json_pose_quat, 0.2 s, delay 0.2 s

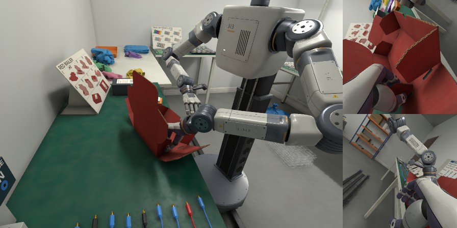R 303 18 43, 17 47 -87, 28 82 50, 44, tips 15 18 124, 21 76 125, 4 76 125, -12 77 122, -28 79 109. L 515 113 27, 43 1 -90, -3 100 -1, 0, tips 16 -40 123, 21 -54 125, 4 -51 125, -12 -50 121, -26 -49 109. Base. Camera 773 556 496, -45 -73 -52, -87 49 6
{"right": {"position": [0.303, 0.018, 0.043], "rotation": [0.045, 0.159, 0.953, 0.255], "gripper": 0.044, "thumb": [0.015, 0.018, 0.124], "index": [0.021, 0.076, 0.125], "middle": [0.004, 0.076, 0.125], "ring": [-0.012, 0.077, 0.122], "little": [-0.028, 0.079, 0.109]}, "left": {"position": [0.515, 0.113, 0.027], "rotation": [0.222, -0.014, 0.975, 0.000], "gripper": 0.000, "thumb": [0.016, -0.040, 0.123], "index": [0.021, -0.054, 0.125], "middle": [0.004, -0.051, 0.125], "ring": [-0.012, -0.050, 0.121], "little": [-0.026, -0.049, 0.109]}, "base": [0.000, 0.000, 0.000]}

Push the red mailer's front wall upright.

{"right": {"position": [0.353, 0.027, 0.034], "rotation": [0.043, 0.158, 0.953, 0.255], "thumb": [0.015, 0.017, 0.124], "ring": [-0.012, 0.076, 0.122]}, "left": {"position": [0.517, 0.116, 0.019], "rotation": [0.219, -0.018, 0.975, 0.004], "thumb": [0.018, -0.055, 0.118], "index": [0.020, -0.043, 0.120], "middle": [0.005, -0.046, 0.122], "little": [-0.028, -0.049, 0.109]}}
